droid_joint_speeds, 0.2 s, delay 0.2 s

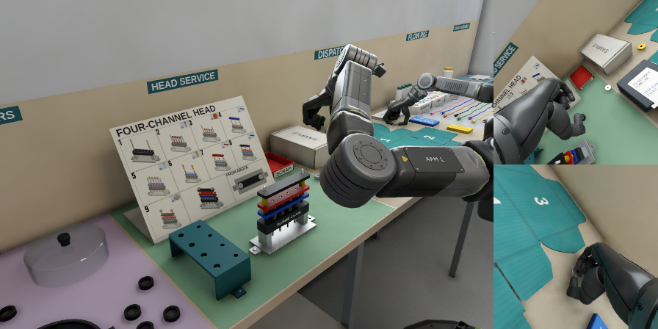R joints 86 60 -75 58 101 -59 -32, 621 -472 847, 0 0 -100, 91 42 0, 10, tips 17 28 107, 18 64 108, 6 43 68, -10 40 61, -21 40 55. L joints 121 69 -80 120 88 -85 43, 443 267 1054, 0 0 -100, -99 17 0, 16, tips 17 -25 106, 17 -69 107, 6 -43 74, -10 -41 66, -22 -39 60. Torso joints 198. Base. Camera -113 986 1390, 70 -57 -43, -64 -76 -4

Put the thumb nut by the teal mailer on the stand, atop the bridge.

[0.08, 0.03, 0.01, 0.08, -0.05, -0.08, 0.09, 1.00, 0.000, 0.000, 0.000, 0.000, 0.000, 0.000, 0.000, 0.000, -0.009, 0.000, 0.004, -0.008, -0.002, 0.004, -0.005, 0.00, 0.00, 0.00, 0.00, 0.00, 0.00, 0.00, 0.83, 0.000, 0.000, 0.000, 0.000, 0.000, 0.000, 0.000, 0.000, 0.000, 0.000, 0.000, 0.000, 0.000, 0.000, 0.000, 0.000, 0.000, 0.000, 0.00]
